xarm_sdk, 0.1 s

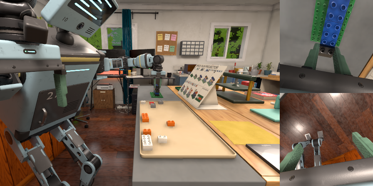R 404 -299 1002, -1 0 -100, 0 -100 0, 110. L 385 594 891, -1 0 -100, 91 42 0, 30. Base. Camera 689 -438 1097, -39 89 -24, 91 41 1
right.set_servo_cartesian([404.0, -298.7, 1002.2, -179.8, 0.4, 0.0])
right.set_gripper_position(850)
left.set_servo_cartesian([384.5, 593.7, 891.5, -179.8, -0.3, 114.6])
left.set_gripper_position(235)
base.move(0.0, 0.0, 0.0)

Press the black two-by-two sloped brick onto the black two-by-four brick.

right.set_servo_cartesian([404.0, -298.6, 1002.3, -179.8, 0.4, 0.0])
left.set_servo_cartesian([384.5, 593.8, 887.1, -179.8, -0.3, 114.6])
left.set_gripper_position(2)
